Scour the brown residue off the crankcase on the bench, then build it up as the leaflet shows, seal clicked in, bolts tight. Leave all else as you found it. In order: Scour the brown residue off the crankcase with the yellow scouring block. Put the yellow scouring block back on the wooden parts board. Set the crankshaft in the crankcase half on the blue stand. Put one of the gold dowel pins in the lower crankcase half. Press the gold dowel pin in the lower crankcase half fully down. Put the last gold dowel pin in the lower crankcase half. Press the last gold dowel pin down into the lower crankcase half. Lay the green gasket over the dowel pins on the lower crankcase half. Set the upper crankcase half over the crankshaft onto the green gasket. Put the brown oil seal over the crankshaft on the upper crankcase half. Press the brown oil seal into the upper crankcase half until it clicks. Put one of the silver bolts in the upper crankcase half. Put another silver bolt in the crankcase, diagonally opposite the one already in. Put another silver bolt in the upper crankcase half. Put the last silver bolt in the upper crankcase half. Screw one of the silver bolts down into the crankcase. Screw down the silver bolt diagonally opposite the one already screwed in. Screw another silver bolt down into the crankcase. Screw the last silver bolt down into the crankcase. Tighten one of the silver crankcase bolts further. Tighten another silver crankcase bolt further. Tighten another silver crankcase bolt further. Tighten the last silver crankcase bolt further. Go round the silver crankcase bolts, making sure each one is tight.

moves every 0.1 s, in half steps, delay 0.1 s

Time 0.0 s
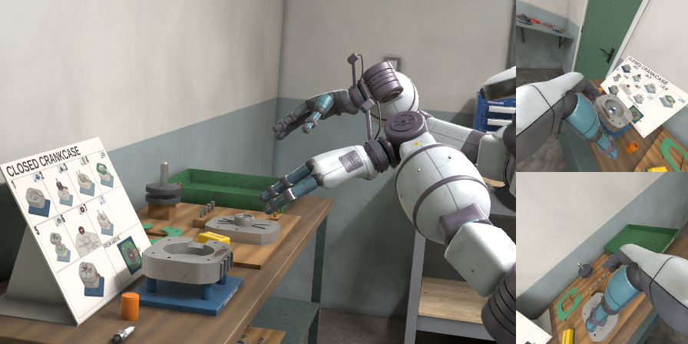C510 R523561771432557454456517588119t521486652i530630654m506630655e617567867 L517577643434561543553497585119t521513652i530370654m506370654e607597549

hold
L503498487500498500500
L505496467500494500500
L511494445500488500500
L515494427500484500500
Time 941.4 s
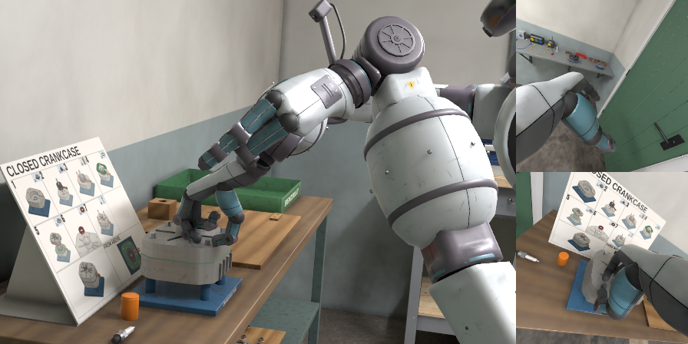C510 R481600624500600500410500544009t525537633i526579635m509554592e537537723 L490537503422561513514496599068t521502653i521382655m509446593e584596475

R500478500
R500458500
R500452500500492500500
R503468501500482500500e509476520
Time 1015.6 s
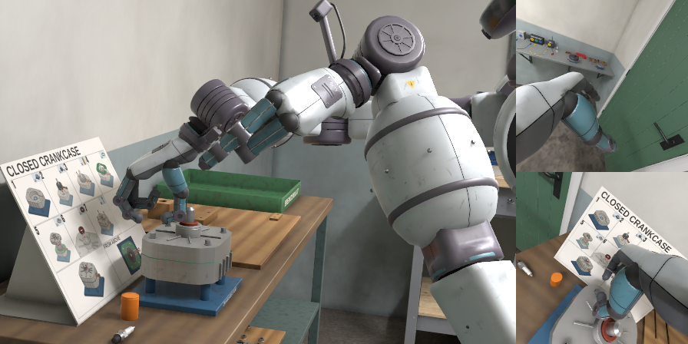C510 R453593630501600500400501503017t524531633i526582635m509555593e540550728 L490537503422561513514496599068t521502653i521382655m509446593e583595474

Rt500501500i500499500
Rt500502500
Rt500502500
Rt500502499i500496499m500500499
Rt500501500i500499500m500500501
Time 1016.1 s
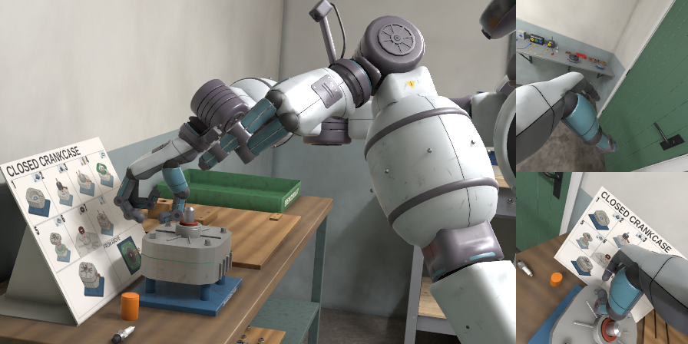C510 R453593630501600500400501503011t524535633i526579635m509555593e540550728 L490537503422561513514496599068t521502653i521382655m509446593e583595474

Rt500501500i500499500m499500500
Rt500501501i500502501m500500501
Rt500501500
R500504500i500501500
R500508500
R500512500
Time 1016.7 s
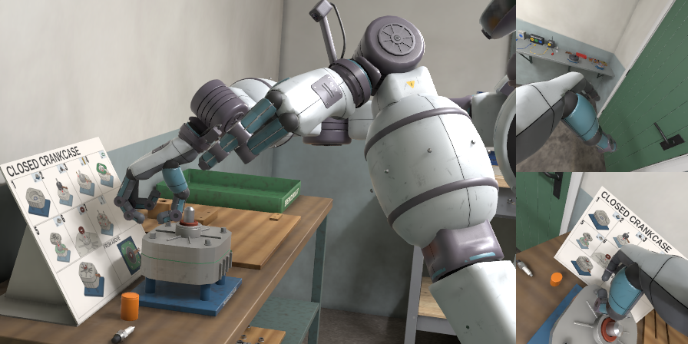C510 R453594630501600500400501503009t524537633i526579635m509555593e540550728 L490537503422561513514496599068t521502653i521382655m509446593e583595474

R500512500
R501512502
R501512502
R500512500
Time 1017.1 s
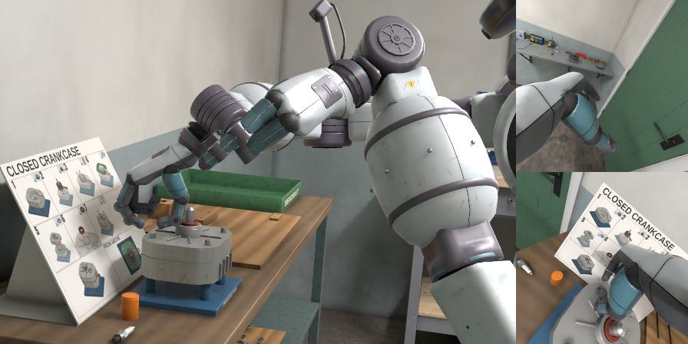C510 R453596631501600500400501503009t524537633i526579635m509555593e541552728 L490537503422561513514496599068t521502653i521382655m509446593e583595474

R500512500
R500512500
R500512500
R500512500
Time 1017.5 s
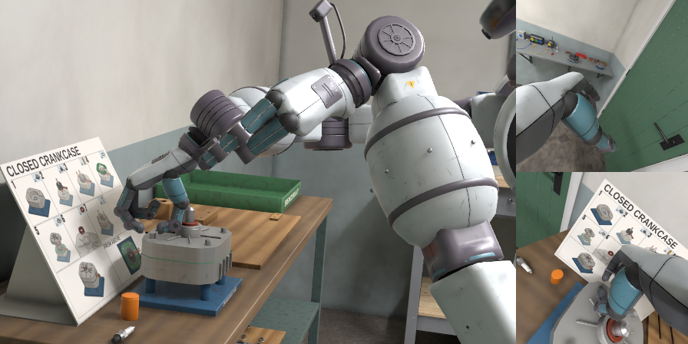C510 R453599631501600500400501503009t524537633i526579635m509555593e541553728 L490537503422561513514496599068t521502653i521382655m509446593e583595474

R500512500
R500512500
R500510500
R500510500
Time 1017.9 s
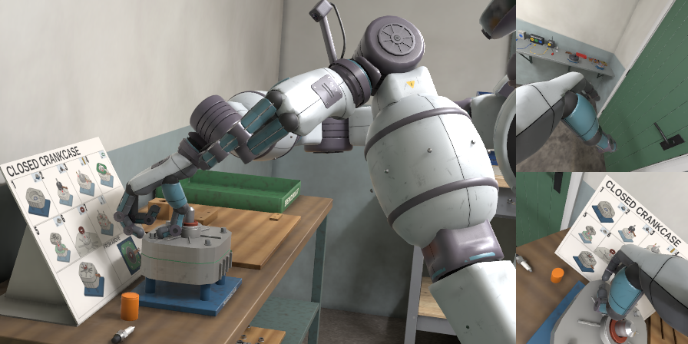C510 R453601631500600500400500503009t524537633i526579635m509555593e541555728 L490537503422561513514496599068t521502653i521382655m509446593e583595474

hold
R500500500
Rt500500501
hold
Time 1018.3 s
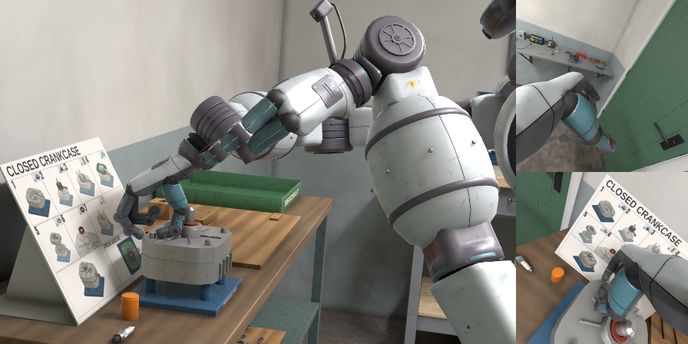C510 R453601631501600500400501503010t524537633i526580635m509555593e541555728 L490537503422561513514496599068t521502653i521382655m509446593e584596474

hold
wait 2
R502500499501500502500t500501500i500498500
R503498501499500503500t500504500i500495500
hold
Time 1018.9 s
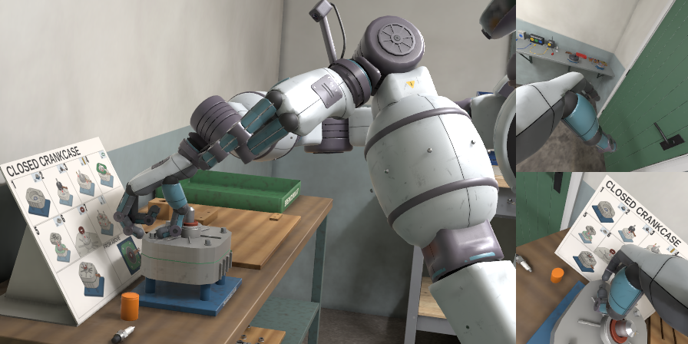C510 R453601631500600500400500503009t524538633i526580636m509555593e541555728 L490537503422561513514496599068t521502653i521382655m509446593e583595474

R501500502500502500500t500504500i501494499
Ri501494499
R500502500500504500500t500503500i501495500
R499502498500518500500t500498500i500495500
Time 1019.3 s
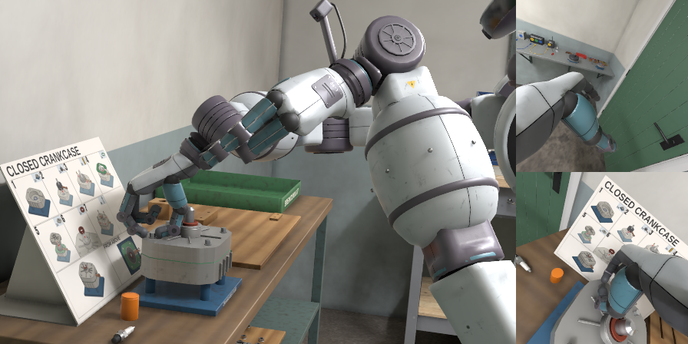C510 R454601631499600500400499504003t524541633i527573635m509555593e541555728 L490537503422561513514496599068t521502653i521382655m509446593e583595474

R500500500500530500500i500495500
R499502498500524500500i500495500
R499502498500512500500t500504499i500498499m500500499
Rt501512496i501492496m500500496
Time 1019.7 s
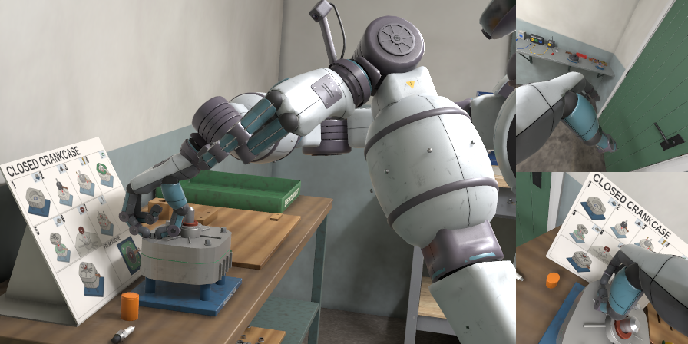C510 R453600631499600500402499519002t524539633i527568636m509555593e540556725 L490537503422561513514496599068t521502653i521382655m509446593e583595474

Rt500504500i500499500m499500500
Rt501507497i501494497m500500499
R500502500502508499500t502514494i503487493m500500497
R500502500500524500500t503519490i504482489
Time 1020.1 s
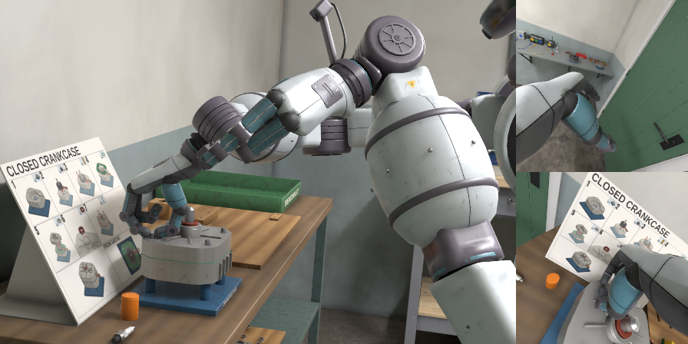C510 R454600631499600500402499520000t524541634i527568636m508555592e540556725 L490537503422561513514496599068t521502653i521382655m509446593e583595474

R502502499500528500500m500500496e489498476
R501502497500518500500t503520490m500500496
Rm500500496
Ri504482488m500500496
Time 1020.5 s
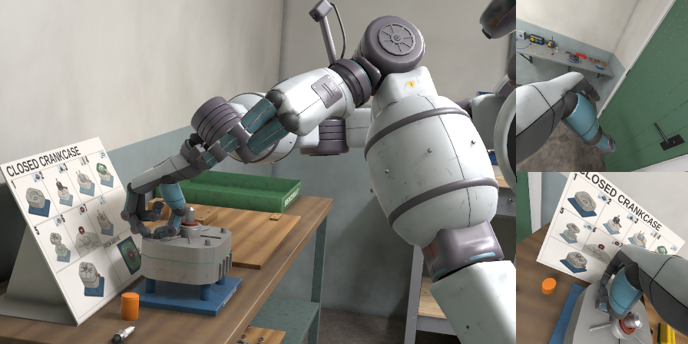C510 R454600631499600500406499534000t524541634i527568636m509555586e538555721 L490537503422561513514496599068t521502653i521382655m509446593e584595474

Rm500500496
R500504500502502499500m500500496
R502504499500516500500m500500496
R502504499500530500500
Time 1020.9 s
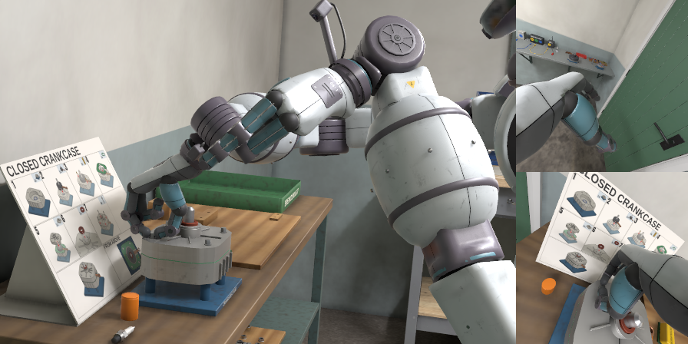C510 R454600631499600500406499535000t524541634i527568636m509555581e538555721 L490537503422561513514496599068t521502653i521382655m509446593e584595474

R502504499500524500500
hold
hold
R499504498499516498500
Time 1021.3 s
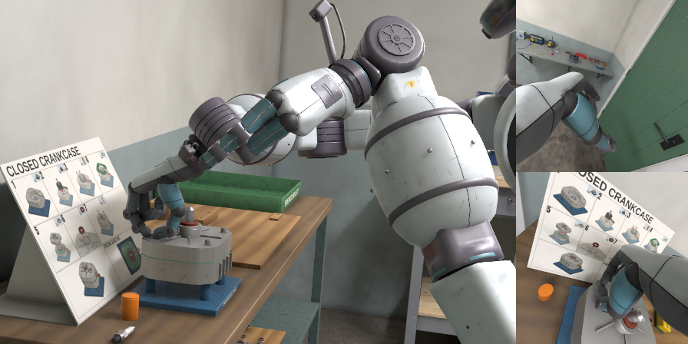C510 R454600631499600500412499547000t524541634i527568636m509555579e537556718 L490537503422561513514496599068t521502653i521382655m509446593e584595474

R499504498499530498500e487500468
R499504498502526499500
hold
hold
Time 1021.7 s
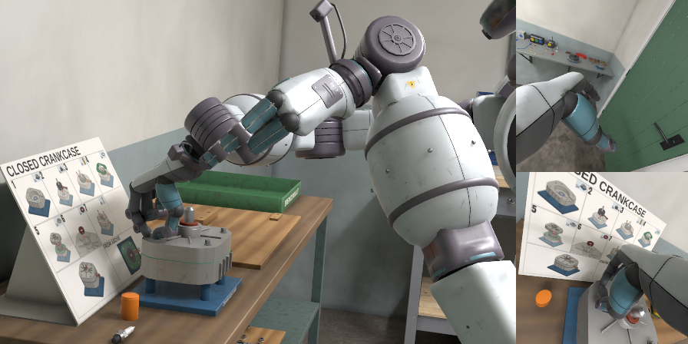C510 R454600631499600500420499560000t524541634i527568636m509555579e535556714 L490537503422561513514496599068t521502653i521382655m509446593e583595474

R499504498500500500500
hold
R499506498500510500500
R498506497500524500500e489484476
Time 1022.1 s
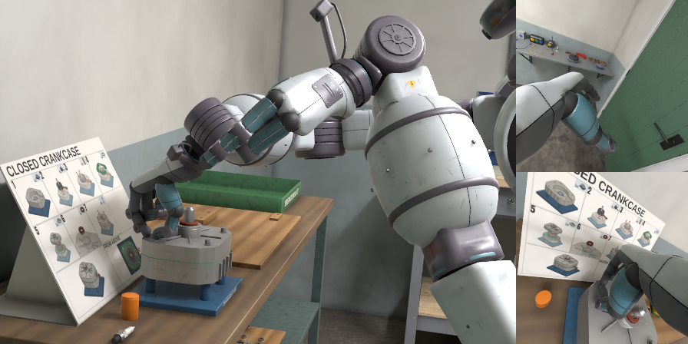C510 R454600631499600500420499560000t524541634i527568636m509555579e535556713 L490537503422561513514496599068t521502653i521382655m509446593e583595474

R498506497500528500500e488472475
hold
R498506497500506500500
hold
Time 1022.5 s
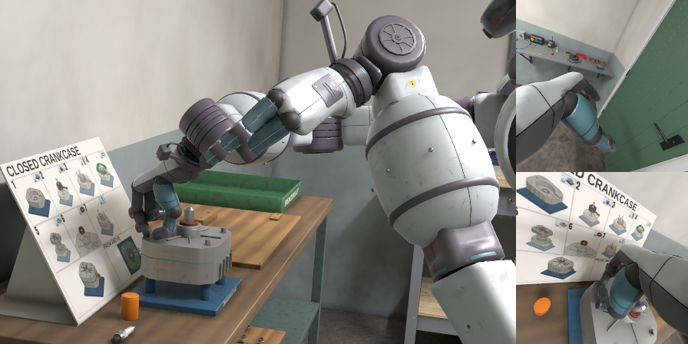C510 R454600631499600500430499571000t523541634i527568636m509555579e534553710 L490537503421561513514496599068t521502653i521382655m509446593e584595474

hold
R498506497501516497500e490474483
R500506496501530497500e486456471
R500506496502526499500
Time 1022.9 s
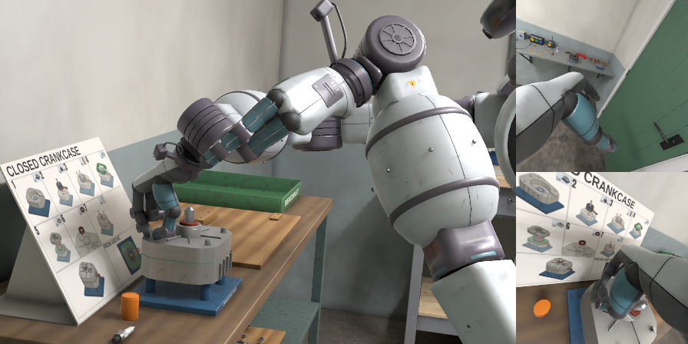C510 R454600631500600500435500576000t523542634i527567636m509555579e533551709 L490537503422561513514496599068t521502653i521382655m509446593e584595474

hold
Ri503482490m500501499
hold
hold
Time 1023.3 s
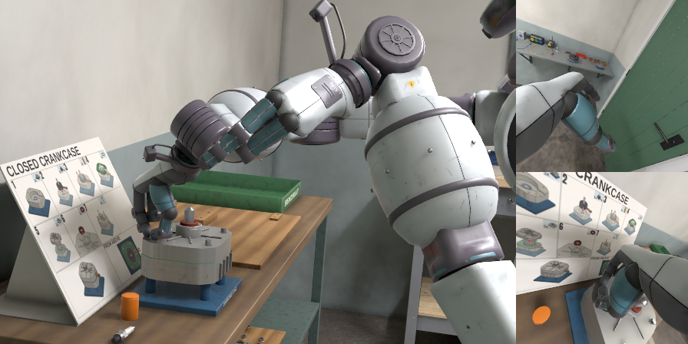C510 R454600631499600501441498581000t524543634i528567635m509556579e531547705 L490537503422561513514496599068t521502653i521382655m509446593e584595474

Rt503518490i503482489
R502504495496506500500t503519490e497488499
R502504495496522500500e493470483
R502504495497528499500e490464474
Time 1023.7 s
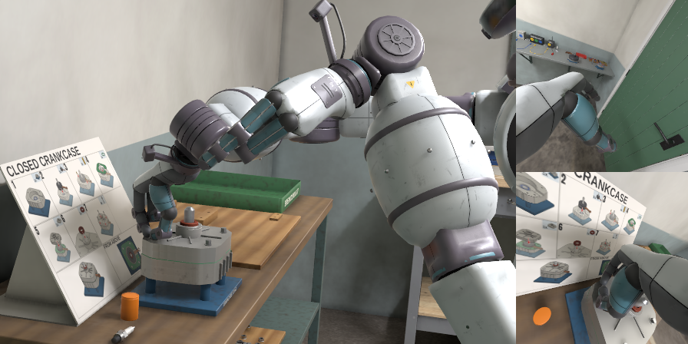C510 R454600631499600501444499583000t523543634i528567635m509556579e531546705 L490537503422561513514496599068t521502653i521382655m509446593e583595474

R502504495497520499500
hold
R500504496
hold
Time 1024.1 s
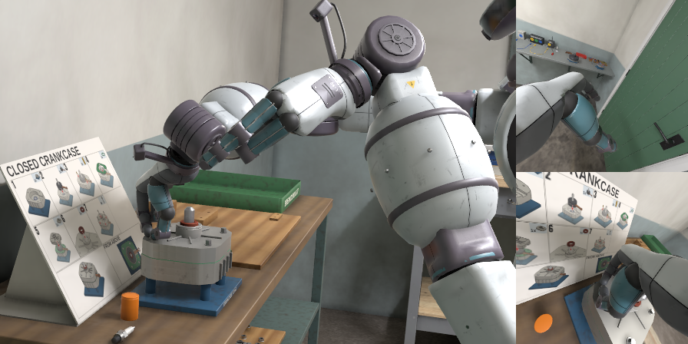C510 R454600631499600501454499589000t522543634i528567635m509557579e530541701 L490537503422561513514496599068t521502653i521382655m509446593e583596474

hold
R499504494497516499500e496478481
R501504493497530499500e493462467
R499504494497526499500
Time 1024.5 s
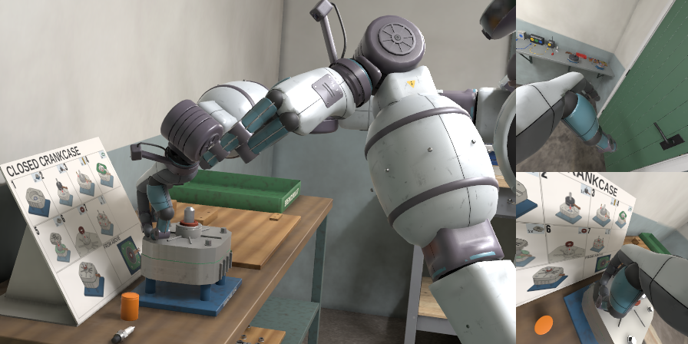C510 R455600631500600501460499592000t522543634i528566635m509557579e530540700 L490536503421561513514496599068t521502653i521382655m509446593e583595474

hold
hold
R500504496498500501500
hold
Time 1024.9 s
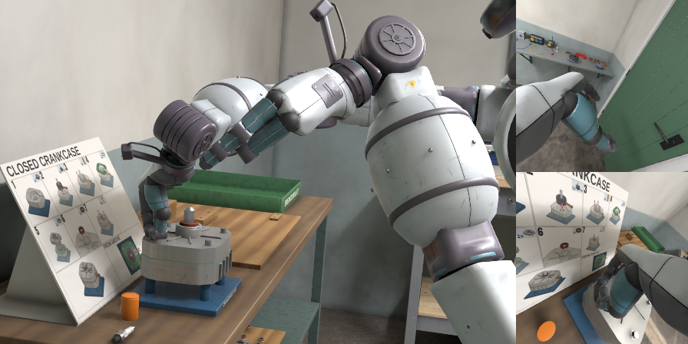C510 R455600631500600501468499595000t522543634i528566635m509557579e529536696 L490537503422561513514496599068t521502653i521382655m509446593e584595474

hold
hold
R499500498500500500500
hold
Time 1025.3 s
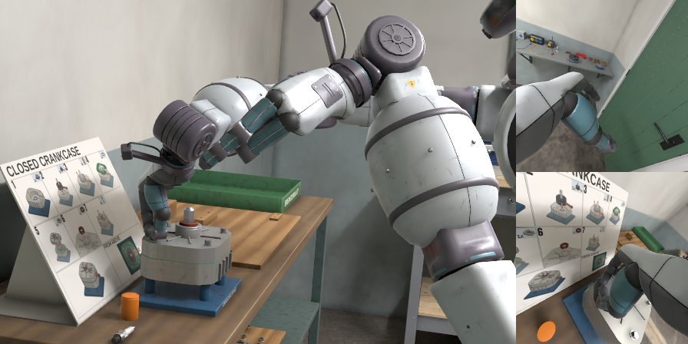C510 R455600631500600501468499595000t523543634i528566635m509557579e529536696 L490537503422561513514496599068t521502653i521382655m509446593e584595474

hold
hold
R500500500500500500500t504520489
hold
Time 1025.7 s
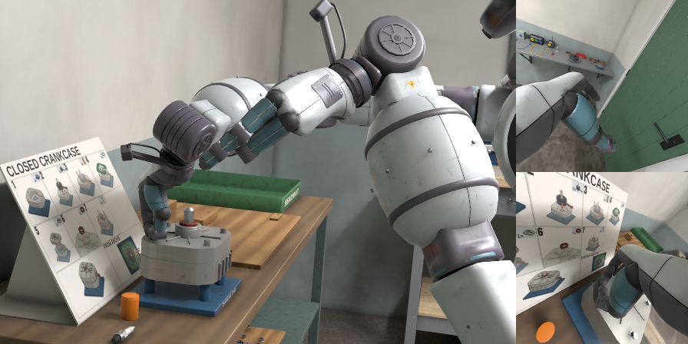C510 R455600631500600503468497595000t523543634i528566635m509557579e529536696 L490537503422561513514496599068t521502653i521382655m509446593e584595474

hold
hold
hold
Rt503518490i503486492
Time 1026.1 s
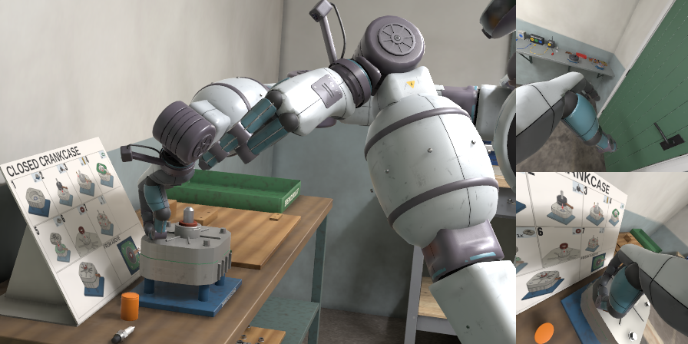C510 R455600631500600504468496595000t523542635i528564634m509557580e529535695 L490537503422561513514496599068t521502653i521382655m509446593e584595474

Rt501509496i501494497m500499501
Rt500501499i500502500m500499503
Rt500499499i499505500m500498505
Rt500497499i499507501m499499505
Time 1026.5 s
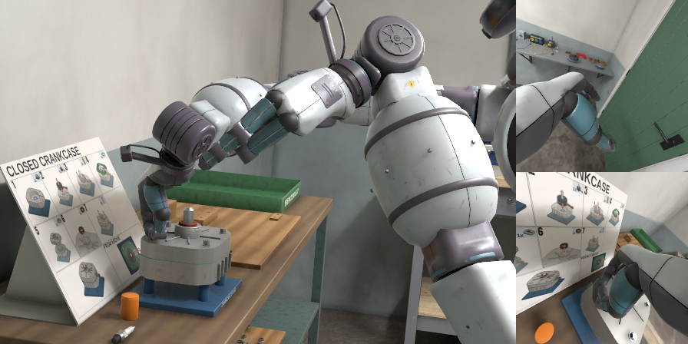C510 R455600631500600504468496595000t523543634i528565634m509556582e529536695 L490537503422561513514496599068t521502653i521382655m509446593e584595474

Ri499506501m499499504
Rt501496500i499505500
Rt501495500i499507500m500499504
Rt501495499i499507500m500500505
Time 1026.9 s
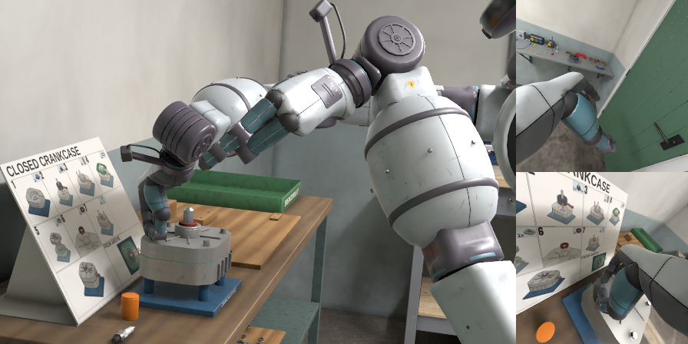C510 R455600631500600503468497595005t524539634i527573635m509555587e529536695 L490537503422561513514496599068t521502653i521382655m509446593e584595474

Rm500500505
Rt500499500
R499502498498500501500t500501500
R498502497494500501500t500502500m500500501e500490504
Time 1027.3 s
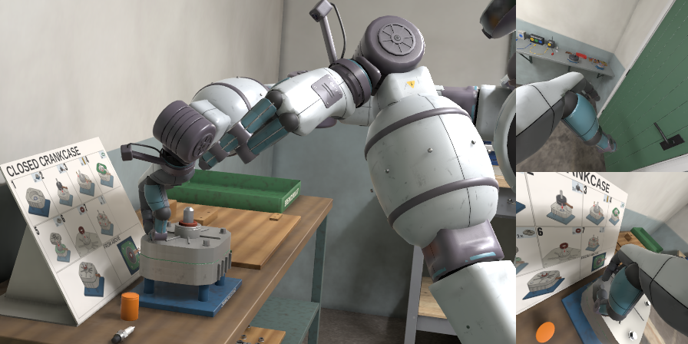C510 R455600631500600503468497595011t524535633i526579635m509554592e529536696 L490537503422561513514496599068t521502653i521382655m509446593e584595474

R500502496t500502500e500488504
Re501492502
hold
hold
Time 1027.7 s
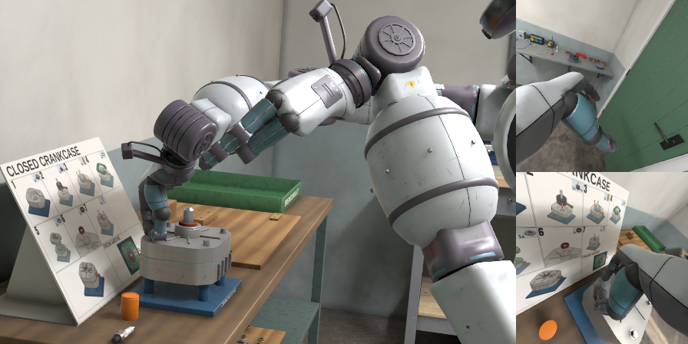C510 R455600630499600500468500595009t524537633i526579635m509554593e529534696 L490537503422561513514496599068t521502653i521382655m509446593e584596474

hold
R501500502e501488502
R501500502500492500500e502474508
R501500502499456498500e511454540
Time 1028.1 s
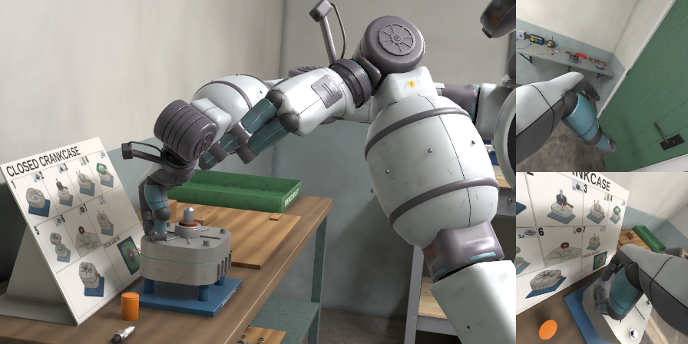C510 R455600630499600500468500595009t524537633i526579635m509554593e529534696 L490537503422561513514496599068t521502653i521382655m509446593e584595474

R499502503499416498500
R497500504497392499500
R497500504498386501500
R497500502498384501500
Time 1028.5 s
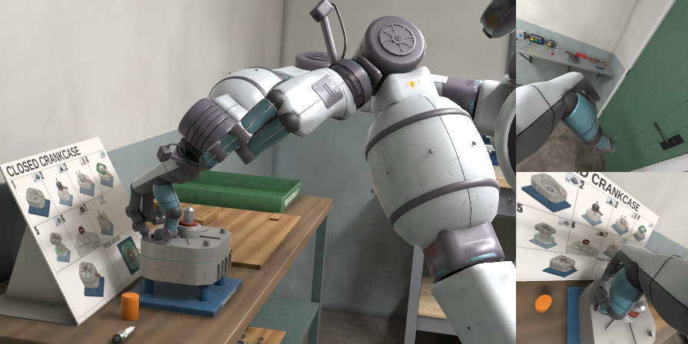C510 R454600630501600500421500562009t524537633i526579635m509554593e532527709 L490537503421560513514496599068t521502653i521382655m509446593e584596474

R497500499498394501500e541508598
R498502501497438502500
R500502500497486502500
R501502497497506499500
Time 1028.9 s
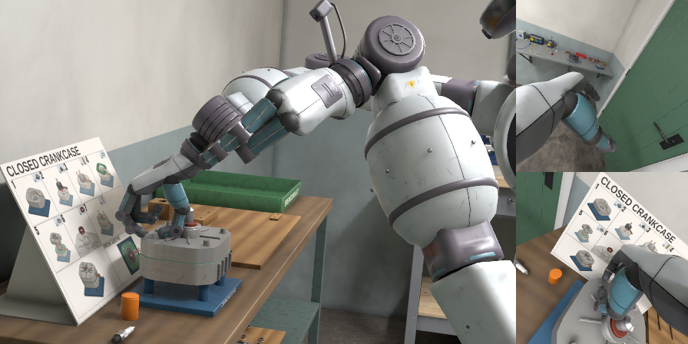C510 R454600631500600501400500509009t524537633i526579635m509554593e539527726 L490537503422561513514496599068t521502653i521382655m509446593e584596474

hold
hold
hold
R499502503500502500500t500501500i500499501
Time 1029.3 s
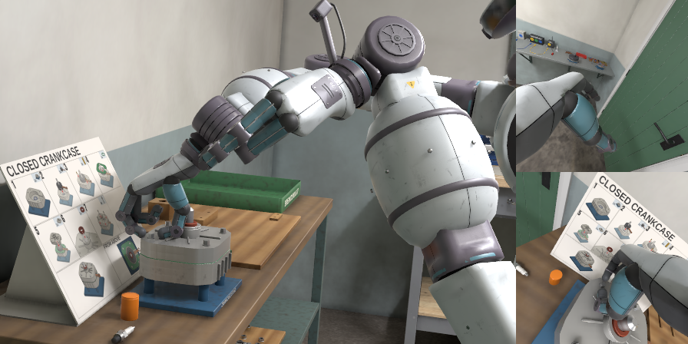C510 R454600630500600500401500512009t524537633i526579635m509554593e539528726 L490537503422561513514496599068t521502653i521382655m509446593e584595474

R499502503500504500500t500504500i500496501
hold
R500502500500502500500t500504500i500495500
R500502500500502500500t500503500i501495500
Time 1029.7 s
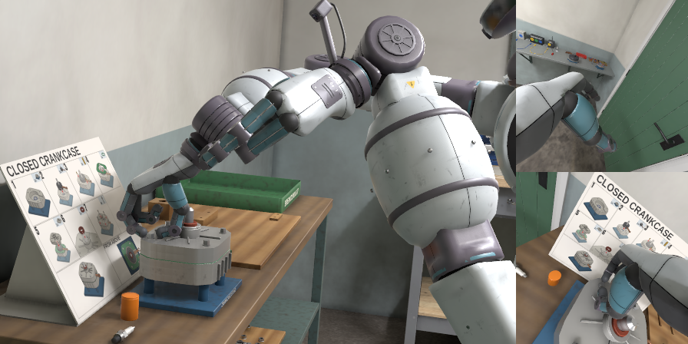C510 R454600631500600500401500514004t524540633i527576635m509554593e539528726 L490537503422561513514496599068t521502653i521382655m509446593e584595474

R500502500500504500500t500503500i501495500
R502502499500518500500t500503500i501495500
R502502499500530500500t500503500i500495500e487496473
R501502497502526499500t500504500i500495500
